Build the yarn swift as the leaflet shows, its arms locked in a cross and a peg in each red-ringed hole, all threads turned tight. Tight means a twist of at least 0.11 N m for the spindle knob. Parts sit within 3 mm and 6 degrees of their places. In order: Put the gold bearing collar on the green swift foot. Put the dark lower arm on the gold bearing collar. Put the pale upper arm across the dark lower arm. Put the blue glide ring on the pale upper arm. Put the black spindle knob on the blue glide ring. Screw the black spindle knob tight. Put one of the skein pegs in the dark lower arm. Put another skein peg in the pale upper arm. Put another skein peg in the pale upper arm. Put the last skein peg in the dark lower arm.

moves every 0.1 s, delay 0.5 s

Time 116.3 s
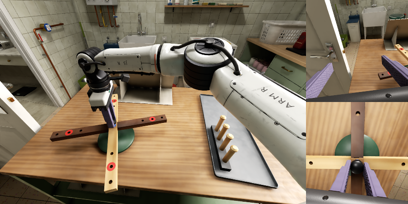C538 R451599334500600500506500400032e522525308 L371544290489542590599500512128e372574182

hold
R500500500
hold
R499500500500498500500
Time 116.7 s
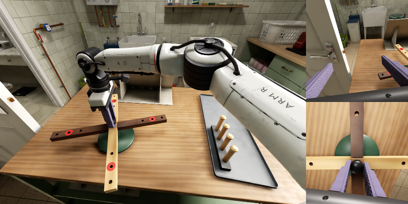C538 R451599334500600500505500400032e522525308 L371544290489542590599500512128e372574182

R500500500500487500500
R500500500500474500500
R500500500500461500500
R500500500500451500500
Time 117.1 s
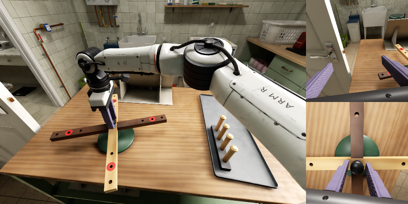C538 R452599334500600500505500400043e522525308 L371544290489542590599500512128e372574182

R500500500500447500500
R499500500499447500500
R499500500500447499500
R499500500500447500500
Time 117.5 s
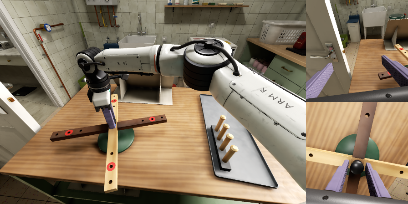C538 R451599334500600500533500406043e522525308 L371544290489542590599500512128e372574182

R500501500500447500500
R501501501500447500500
R500500500500447500500
R499499500500447499500
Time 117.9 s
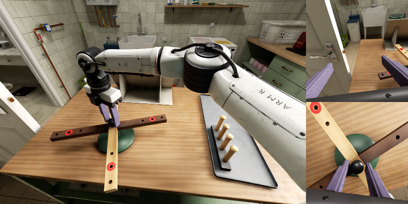C538 R451599334500600500590500457043e522527309 L371544290489542590599500512128e372574182

R499500500500447499500
R500500499499447500500
R501500500499447500500
R500500500500447500500
